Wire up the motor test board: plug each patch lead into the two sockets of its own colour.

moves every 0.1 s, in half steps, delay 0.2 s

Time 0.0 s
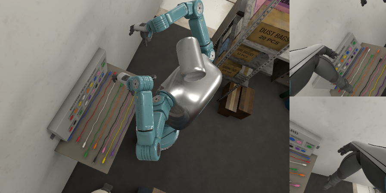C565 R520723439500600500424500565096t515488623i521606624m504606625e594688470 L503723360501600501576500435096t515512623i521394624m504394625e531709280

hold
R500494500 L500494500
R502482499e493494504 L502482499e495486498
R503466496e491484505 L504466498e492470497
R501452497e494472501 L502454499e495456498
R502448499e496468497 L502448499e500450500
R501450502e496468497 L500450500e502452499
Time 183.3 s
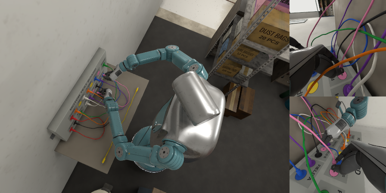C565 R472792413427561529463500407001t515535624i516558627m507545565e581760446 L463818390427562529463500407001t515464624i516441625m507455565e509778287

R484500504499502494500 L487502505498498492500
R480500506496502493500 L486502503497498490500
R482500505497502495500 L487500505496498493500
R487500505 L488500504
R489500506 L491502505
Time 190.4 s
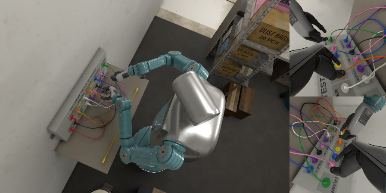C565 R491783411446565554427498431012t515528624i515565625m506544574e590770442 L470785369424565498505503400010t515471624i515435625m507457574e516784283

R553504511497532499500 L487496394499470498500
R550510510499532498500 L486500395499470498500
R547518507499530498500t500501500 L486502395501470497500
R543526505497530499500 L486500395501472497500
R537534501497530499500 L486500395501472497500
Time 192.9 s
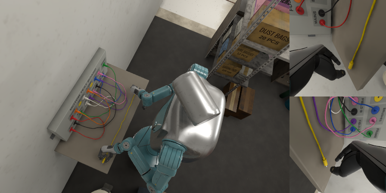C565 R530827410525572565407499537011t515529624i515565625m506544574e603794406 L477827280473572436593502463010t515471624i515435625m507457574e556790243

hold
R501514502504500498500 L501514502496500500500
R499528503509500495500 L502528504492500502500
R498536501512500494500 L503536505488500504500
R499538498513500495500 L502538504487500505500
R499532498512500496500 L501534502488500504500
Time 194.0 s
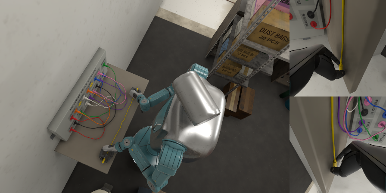C565 R530836410529562573407500537011t514529624i515565625m506544574e601795402 L478836280470562427593500463010t514471624i515435625m507457574e556793248

R500504500t501504500i500496500 L500504500t501495500i500504500
L500506500
Rt501505500i501495500 Lt501494500i500505500
R501506502t501505500i501494500 Lt501494500i501506500
Ri501493500 L501506497t501495500i501507500
R503506501t501505500i501493499 Lt501494500i501508500
Ri501491499 Lt501494500i501509499
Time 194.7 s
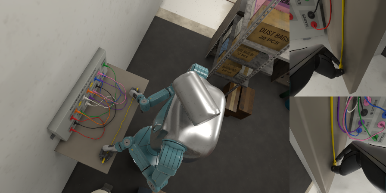C565 R529836410528562573407499537003t514534624i515562627m506544574e600795402 L478836281470562428593501462002t514464625i515438627m507457574e556793248

Rt500505500i501490499 Lt501499500
R504506500499502498500t501501500 Lt502495498i502510497m500500499
R504502500t501503499i502492497 L503504496501500497500t502490496i503515495m500500497
R503482501499498498500t501508497i502488495m500500498 L504482498501504497500t502487495i503517494
R500454500499492498500t502513495i503485494m500500497 L503454501499508498500m500500497
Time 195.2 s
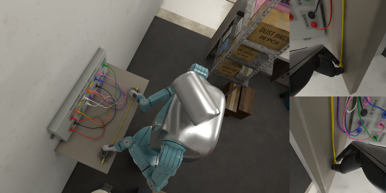C565 R529836410529562573407499537001t515536625i515559627m506544574e600795402 L477836281470562428593501462000t515463625i515440627m507457573e556793248

R491428496500480500500t501513496i501489496m500500497e504490534 L498424513500518500500t501489496i502513495m500500497
R484416490500468500500t501509497i501493498m500500497e501488545 L494412523500530500500t501493498i501509497m500500497
R477418487500464500500t501507498m500500497 L493414535500536500500t501494498i501507498m500500497e472482463
R473424483500462500500t501508498m500500497 L495420543498538501500t501491498i501508498m500500497e465484471
R467428479500462500500t501507498i501493498m500500497 L494426548498538501500t501492498i501507498m500500497e464486483
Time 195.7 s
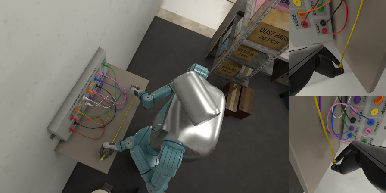C565 R526818408513562577402499517000t515536624i516558626m506544570e601793410 L476818285456563435583501444000t515464625i516442626m507456568e553789240

R463430477502462499500m500500497 L492430554500538500500m500499498e460488492
R462430475502464499500 L491432557500536500500
R460432476500464500500 L492432558500536500500
R461434477500462500500 L492432558500538500500
R459438478500462500500 L491436557500538500500
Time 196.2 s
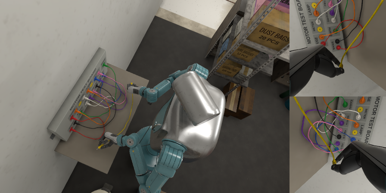C565 R514798401483562577402499479000t515536625i516558626m506544566e595790417 L474798302435562456557500418000t515464625i516441626m507455565e542787238

R454446477500462500500t501509497i502491497m500500499 L489446560500538500500
R449458477500462500500t501510497i502490497m500501498 L484456565500538500500
R445472477500462500500t500509497i501491497 L479472567500538500500
R440482480499464498500t500507498i500493498m500500499 L476484571500538500500t501491497i502509497
R433496479499464498500t501508498i501493498 L473498573500538500500t501490497i502510497m500500499
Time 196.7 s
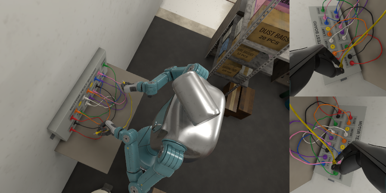C565 R500786395458561567415500447001t515536624i516558626m506545565e585784423 L469786320424562480525500403000t515464625i516441626m507455565e527783242

R428506479500462500500t501509497i501492497 L470508577500538500500t501489496i502511496
R425514481498462501500t502510497i502490497m500500499 L467514578500538500500t501488496i501513496m500500498
R424518484498460501500t502511496i502489496 L465516579500538500500t501487496
R423520486500460500500t501512496i502488496 L460518575500538500500i502514495
R426518492500462500500t501513496i502486496m500500499 L457518570502538499500m500500499
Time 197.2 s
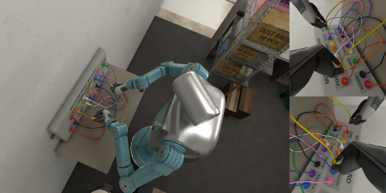C565 R481788389440562551435500424000t515536624i516558626m506545564e577778428 L462788340421562504494499400000t515463624i516442626m507455564e515779249

R432516499500466500500 L454516558502536499500
R440516506500470500500 L453516545500532500500
R455514510500476500500 L462512527500522500500
R472508510498484501500 L472508515500514500500
R488504506t501511497i502489496 Lt502488496i502511496
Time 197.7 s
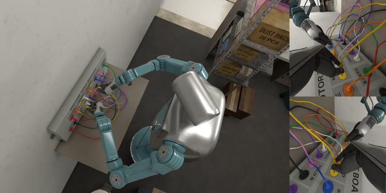C565 R464792389428561532460501408000t515536624i516558627m506545563e568768433 L450792354426562526466499406000t515464625i516442626m507455563e503770255

Rt501507498i501492497 L496502502t501492498i501508498
Ri501494498m500500501 Lt501493498i501507498m500500501
Rm500500502 Lm500500502
Rt501507498
R500500500 Lt501492498
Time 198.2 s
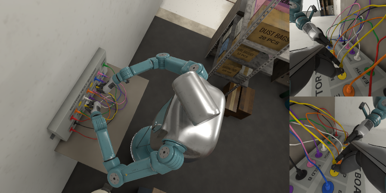C565 R462792389427561530463500407000t515536624i516559626m507545564e567767434 L449792355427562528463499407000t515464625i516442626m507455564e502769255

hold
hold
hold
hold
R498500501499500498500 Lm500501501
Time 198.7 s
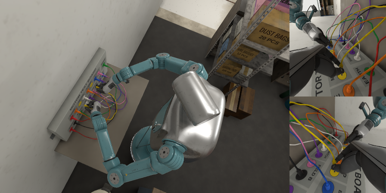C565 R462792390427561530463500407001t515536624i516559626m506545565e567767434 L449792355427562528463499407000t515464625i516441626m507455565e502769255

R492500502500500496500 L495500503501500497500
R485498506499500494500 L489502506499498494500
R481496508496500493500 L485502506496496493500
R481498508496500493500 L485502506496496493500
R485498506 L487500505
R488500504 L488500504
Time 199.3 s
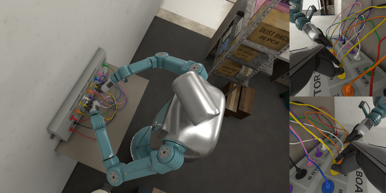C565 R459792391430566528462500407001t515536624i516559626m506545565e563764433 L446793356429566526465499406000t515464625i516441626m507456566e500768258

R491498505 L490500503
R493500504 L493498504
hold
R498500501 L498500501
hold
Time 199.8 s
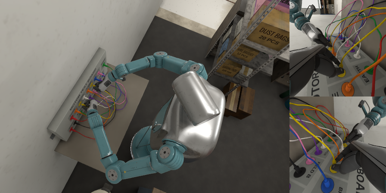C565 R457792392430566528462500407001t515536624i516559626m506545565e561763433 L444793357429566526465500406000t515464625i516441626m507456566e499767260

hold
hold
hold
L497500499
hold
hold
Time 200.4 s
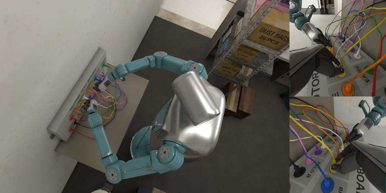C565 R457792392430566528463500407001t515536624i516559626m506545565e561763433 L444793357429566526465499406000t515464625i516441626m507456566e499767260

hold
hold
R496500500t501510497i501489497 L494500501t501489496i502511497
R494500501t501512496i501488496m500500499 L492502502t501487495i502512496m500499499
R495500503 L493500504t501485495i502514495m500499498
R493500504t501513496i502488496m500500498 L493500504t501484494i503517494
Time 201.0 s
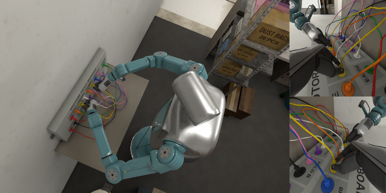C565 R456792392430566528463500407000t515536624i516558626m507545565e561762433 L443793357429566526465499406000t515463625i516441626m507456566e499767260

R494500505t502515495i503485495 L490500503t501482493i503519493m500500498
R491502505t502517494i503483494 L489502501t501480492i503521492
R490502507t502519493i503481493 L489502501t502478491i504523490
R492500506t502521492i503479491 L489500501t502477491i505524490
R490498507t502523491i504477490 L488500502
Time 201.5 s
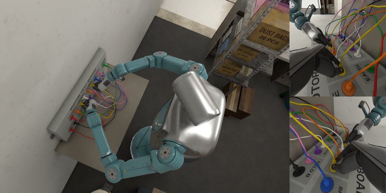C565 R455792392430566528463500407000t516537624i516558626m507545563e560762432 L442793357429566526465500406000t515462624i515442626m507455563e499766261

R489500508 L486502503
L486502503
Rt502522491
hold
hold
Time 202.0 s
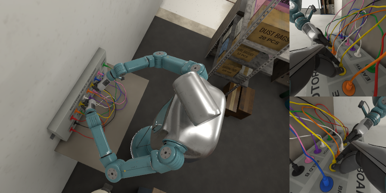C565 R455791393430566528463500407000t516537624i516558626m507545563e560761432 L442792358430566526465500406000t516462624i516442626m507455563e498766261

R494502505t501511496i502488496 L489502501t500488496i502512496
R496502505t499500500i500499500 L494502501t499500500i500501500
R496500502t500499500i500501500 L496500502t500501500i500499500
R502502499t500499500i500501500 L500500500t500502500i500499500
R511506494501500502500t500498500i500502500 L508502498502502504500t500502500i500498500
R520510492503500505500t500498500i500502500 L515506494503504505500t500502500
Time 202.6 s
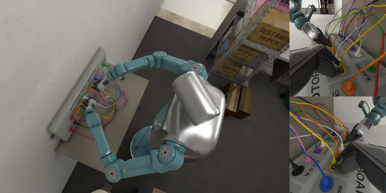C565 R455791393430566528463500407002t516535625i516560627m507545563e560762432 L442792358429566526465499406002t516465625i515440627m507455563e498766261

R524508490504500507500t500497499i499503499 L520506492503504505500t500503499i499497499
R522506491501500506500 L520504492504504507500t500502500m500500502
R512502494500500504500t500499500m500501503 L513502495i500499499m500500504
Ri500499500m500499504 Li500501500m500503506
Ri500499500m500499508 L500500500m499501507
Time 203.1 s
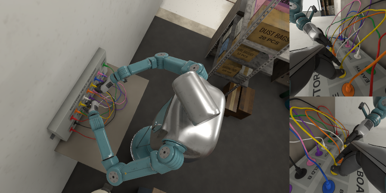C565 R460793390427562529463500407007t516532624i515563626m507545564e565766433 L446793356427561530463500407006t515468624i515437626m507456566e501768257

hold
R500502500t499503500i500496500m500500507 Lt500497500i501504500m499499505
Rt500505500i501494500 L502502499t500495500i501506500
R501502502i501494500 Lt500495500i501507500
Rt500505500i501493500 L501502502t500495500i501507500
